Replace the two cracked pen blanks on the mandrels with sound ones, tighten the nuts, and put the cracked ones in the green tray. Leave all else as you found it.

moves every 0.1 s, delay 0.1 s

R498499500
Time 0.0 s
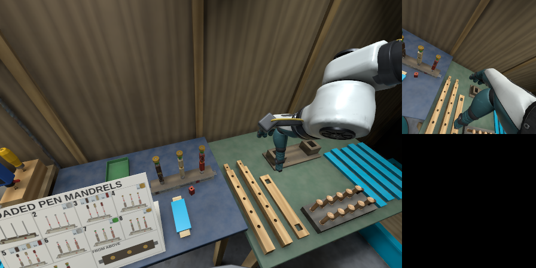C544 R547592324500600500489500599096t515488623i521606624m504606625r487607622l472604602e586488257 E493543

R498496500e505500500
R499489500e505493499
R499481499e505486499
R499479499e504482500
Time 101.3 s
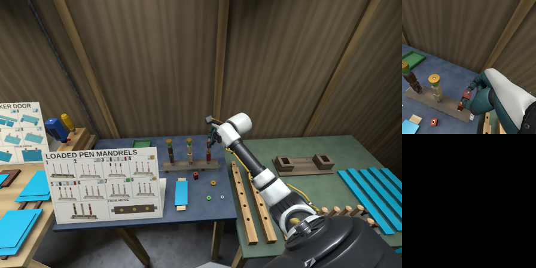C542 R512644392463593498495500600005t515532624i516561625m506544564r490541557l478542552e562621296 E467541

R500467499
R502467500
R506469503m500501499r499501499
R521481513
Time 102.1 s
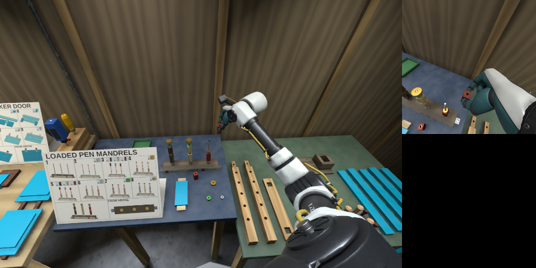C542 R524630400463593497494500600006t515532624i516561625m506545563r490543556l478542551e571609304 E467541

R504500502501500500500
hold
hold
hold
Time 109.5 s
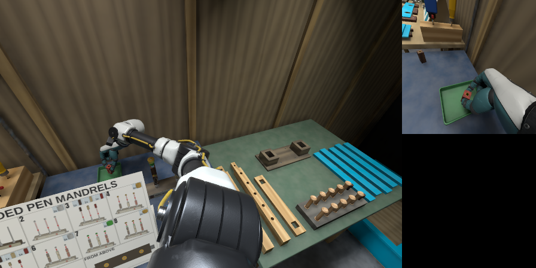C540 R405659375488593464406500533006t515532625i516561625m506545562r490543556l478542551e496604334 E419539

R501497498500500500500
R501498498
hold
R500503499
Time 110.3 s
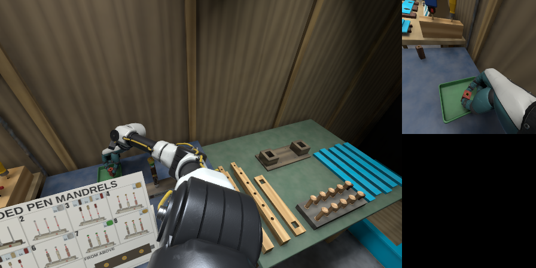C540 R405665375488593464406500533006t515532625i516561625m506545562r490543556l478542551e493606333 E419539

hold
hold
hold
hold
Rt501505499i501495499
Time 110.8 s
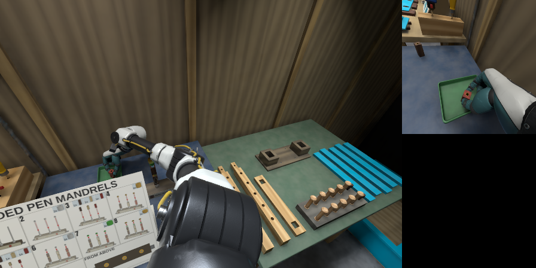C540 R405667375488593464406500533006t515532625i516561625m506545562r490543556l478542551e492607332 E419539

Rt500501500i500499500
Rt500498500i500502500
Rt500496500i500504500
Rt500492499i500508499m500500502r500499502l500499501
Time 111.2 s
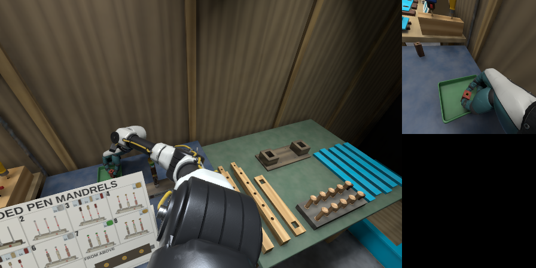C540 R405667375488593464406500533010t515530625i516564626m506545562r490543556l478542551e492607332 E419539

Rm500497504r500500504l501497503
Rt500496500i499504500m500499506r500499504l501498505
Rm500500506r500497504
R501492499m500500506r500497504
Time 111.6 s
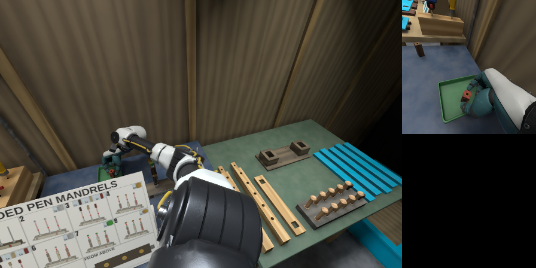C540 R405667375488593464406500533019t515523624i515570625m506544568r490542560l478539555e492607332 E419539

R501482499i500499500m500500502r500499505l500501503
R498469496m500500502
R493459492500498500500m500500502r500500502l500500502
R486454486500497500500r500500501
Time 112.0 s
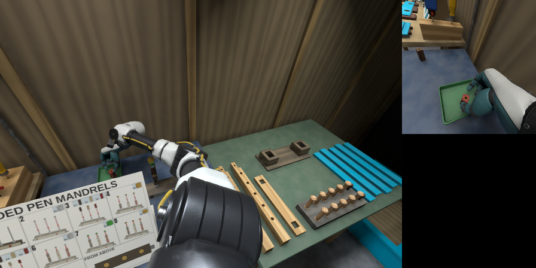C540 R404659375488593464406500533019t515523625i515570625m507544572r490540565l478540558e494605334 E419539

R478452480500496500500m500500502l501500501
R473453475500496500500l501500501
R470454473500496500500
R473460475500497500500l500499501
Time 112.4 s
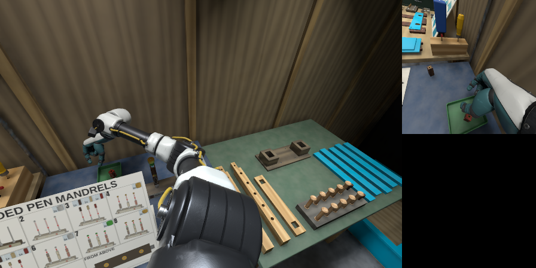C540 R395641367490593464404500528018t515523625i515570625m507543574r490540566l479540559e492602335 E419539

R478468480500497500500
R486479486
R494488493
hold
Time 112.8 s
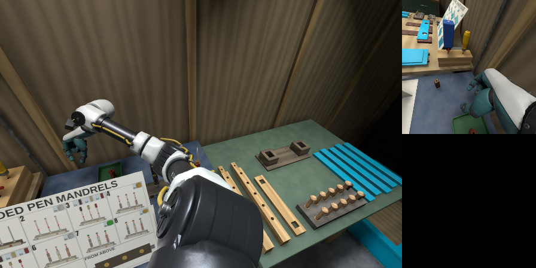C540 R387630361491593464403500525018t515523625i515570625m507543574r490540566l478539560e483603333 E419539

hold
R501499499
hold
R500499498
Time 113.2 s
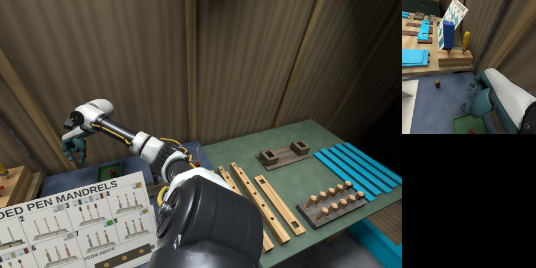C540 R387630361491593464403500525018t515523625i515570625m507543574r490540566l478539560e483603333 E419539

Re500496498
R501499499e500492497
Re500487495
Re499486494
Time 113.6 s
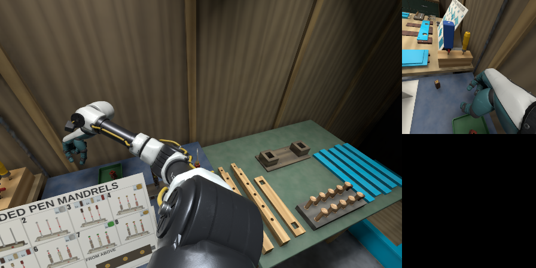C540 R387634361491593464403500525018t515523625i515570625m507543574r490540566l478539560e482604332 E419539

Re498485493
Re498485494
Re498485494
R500499498e498487495
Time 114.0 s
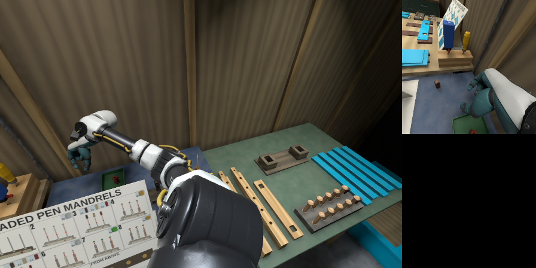C540 R386641361491593464403500525018t515523625i515570625m507543574r490540566l478539560e480607330 E419539

R501498498e498489496
Re499492498
R501498499
hold
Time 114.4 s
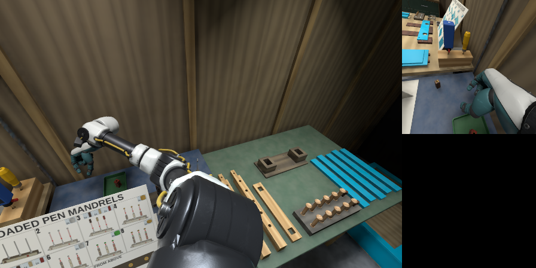C540 R385647361491593464403500525018t515523625i515570625m507543574r490540566l478539560e479608328 E419539

hold
hold
hold
hold
B499500497
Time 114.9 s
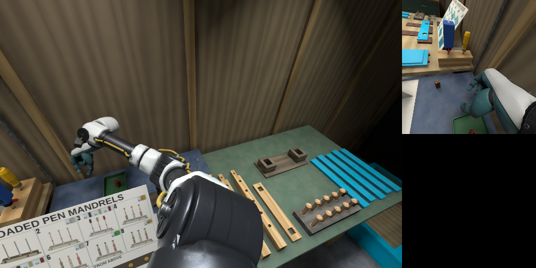C540 R385646361491593464403500525018t515523625i515570625m507543574r490540566l478539560e479608328 E419539

B494499488
B486499474
B478499460
B471499446
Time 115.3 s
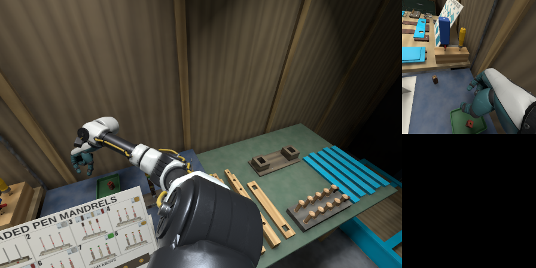C540 R386647361492593464403501525018t515523625i515570625m507543574r490540566l478539560e479608328 E419539

B466498436
B462498428
B460499424
B460499423
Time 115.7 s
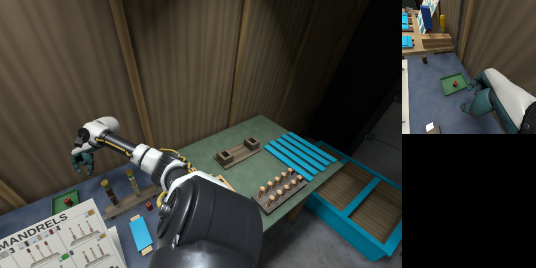C540 R386646361491593464403500525018t515523625i515570625m507543574r490540566l478539560e475608328 E419539

B461499425
B464499430
B468499440
B475498452
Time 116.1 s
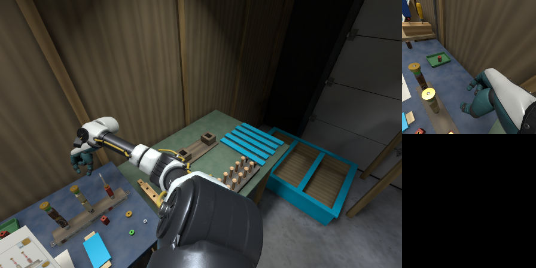C540 R384646361491593464403500525018t515523625i515570625m507543574r490540566l478539560e478608328 E419539

B481499465
B490499480
hold
hold
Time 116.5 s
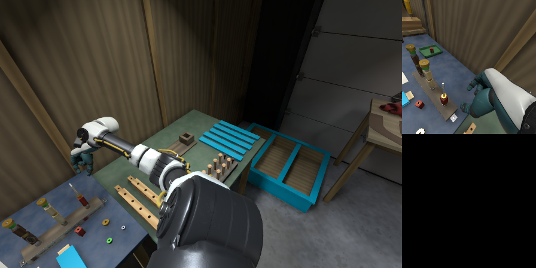C540 R384646361491593464403500525018t515523625i515570625m507543574r490540566l478539560e477608328 E419539

hold
hold
hold
hold
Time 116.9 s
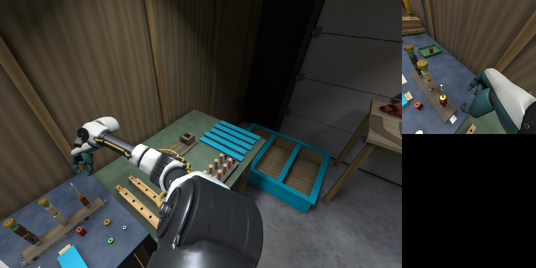C540 R385646361491593464403500525018t515523625i515570625m507543574r490540566l478539560e480608328 E419539

E506500
E528501
E561503
E596504
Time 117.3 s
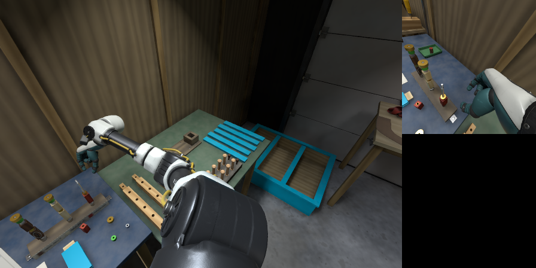C540 R392646367489593464405500530018t515523625i515570625m507543574r490540566l478539560e485608329 E422539

E621506
E632506
E625506
E601505
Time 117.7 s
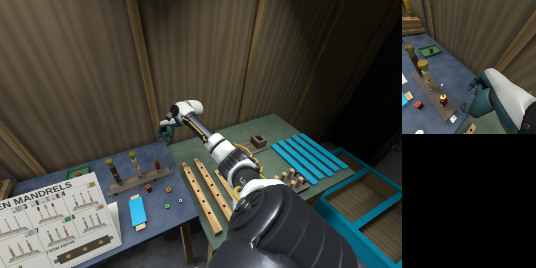C541 R472646401474593473429500571018t515523625i515570625m507543574r490540566l478539560e536607325 E450541

E565503
hold
hold
hold
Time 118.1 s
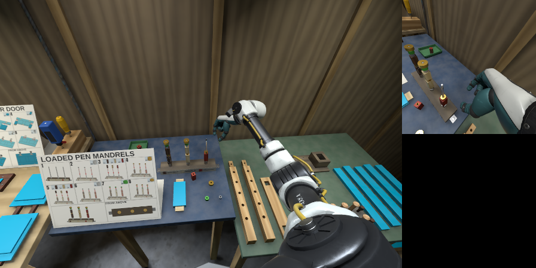C542 R524645402467593482453500588018t515523625i515570625m507543574r490540566l478539560e564607310 E466541

hold
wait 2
R498502492500506500500i500501500
R497506484500513500500
R496510478500517500500
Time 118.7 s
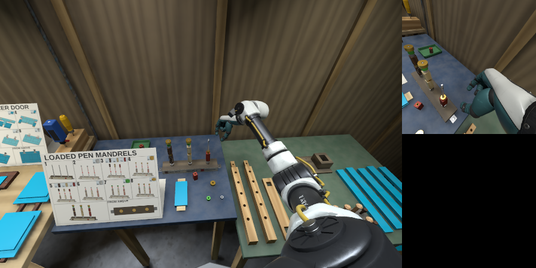C542 R524646401467593483455500589019t515523625i515570625m507543574r490540566l478539560e565607309 E467541

R496509476500518500500
R494510476500519500500
R493510477500519500500
R492511479500519500500
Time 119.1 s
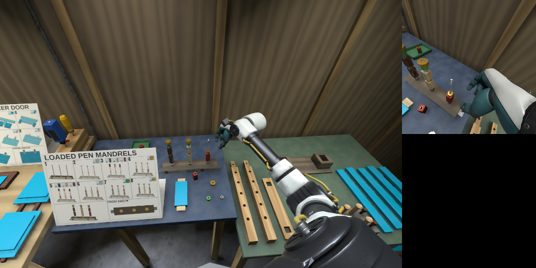C542 R522651392464593493481500598019t515523625i515571625m507543574r490540566l478539560e573616295 E467541

R492511480500519500500
R491512481500519500500
R490512482500519500500
R488512484500519500500
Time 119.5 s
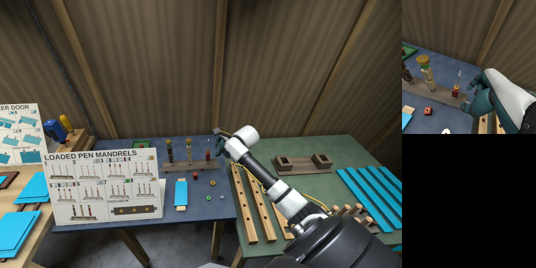C542 R519656385463593503507500600019t515523625i515571625m507543574r490540566l478539560e568624285 E467541

R487512485500519500500
R486512486500519500500
R486512487500519500500
R485513488500519500500
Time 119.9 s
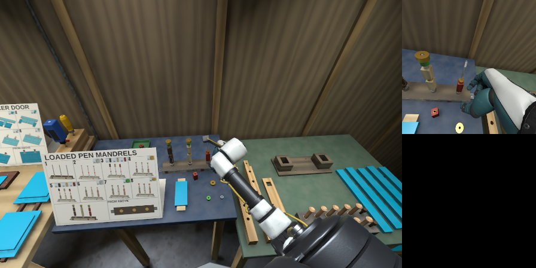C542 R515660380464593511530500595019t515523625i515571625m507543574r490540566l478539560e559631279 E467541

R483513489500519500500
R482513491500519499500
R481513492500519499500
R481513493500519500500
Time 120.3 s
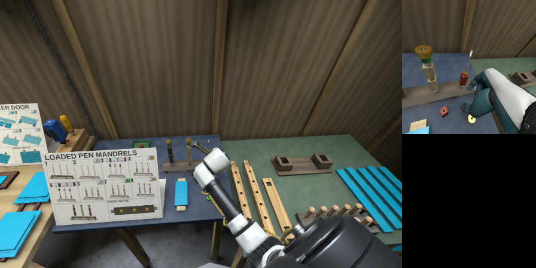C542 R508666377469593521557500582019t515523625i515571625m507543574r490540566l478539560e538637272 E467541

R480514493500519500500
R480514494500519500500
R480514494500519500500
R481512494500518500500
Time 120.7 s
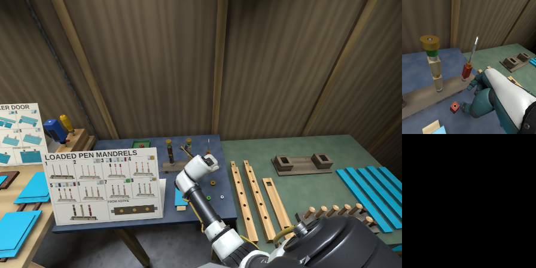C542 R502672375474593528574500567019t515523625i515571625m507543574r490540566l478539560e527637271 E467541

R482510495501516500500
R489506496500510499500
R495502498
R500499499500500500500
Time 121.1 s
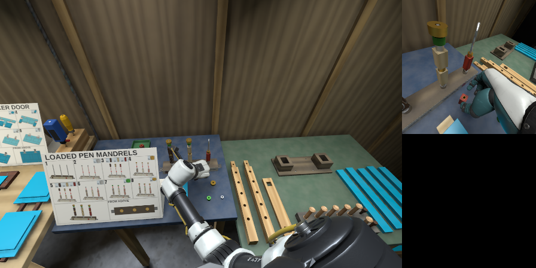C542 R496676373481593533587500550019t515523625i515571625m507543574r490540566l478539560e517635272 E467541

hold
hold
R499504500
R499510501
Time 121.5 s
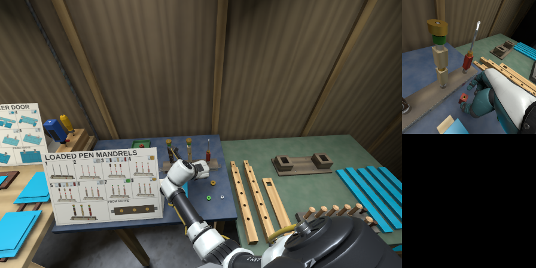C542 R496676373481593533587500550019t515523625i515571625m507543574r490540566l478539560e516635272 E467541

R500515502
R500514501
R500509499
hold
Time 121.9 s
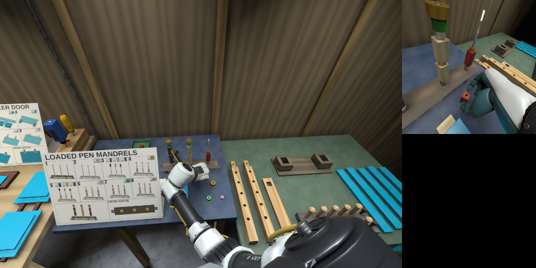C542 R496682374481593533587500550019t515523625i515571625m507543574r490540566l478539560e517634273 E467541

hold
hold
Rt500506500i500495500
hold
Rt500506500i500495500
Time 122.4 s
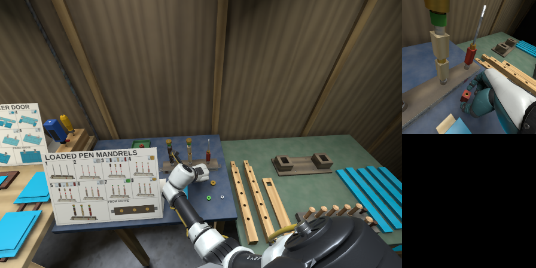C542 R496683374481593533587500550017t515525625i515570626m507543574r490540566l478539560e517634273 E467541

Rt500505500i500494500
Rt500505500
Rt500505500i501494500
Rt500503499i500496499
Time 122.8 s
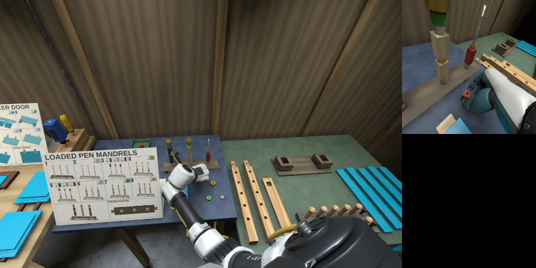C542 R496683374481593533587500550007t515531625i515563626m507543574r490540566l478539560e517634272 E467541

Rt501509497i502491497m500500498r500500498l501501498
Rt501515495i502486495m500500497r500500497
Rt501516495i502485495m500500497r500500497l501500497
Rt501516495i502484495m500500497r500500497l501500497
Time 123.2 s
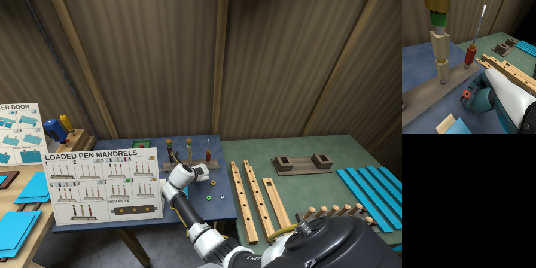C542 R496683374481593533587500550005t515533624i516562625m507544572r490540564l479540558e517634272 E467541

Rt502516495m500500497r500500497
Rm500500497r500500497l500500498
Rm500500497r500500497l500500498
hold
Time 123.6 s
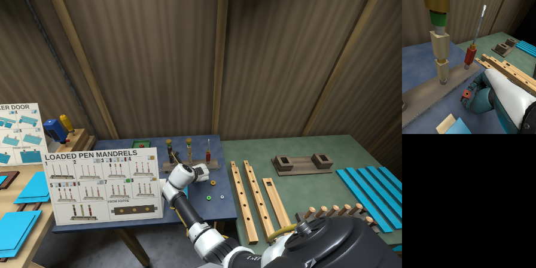C542 R496683374481593533587500550005t515533624i515561626m507544568r490540560l479539555e517634273 E467541

Rm500500497r500501497l500501498
R500493499
R500483499500498500500m500500497l500501498
R500471499500493500500
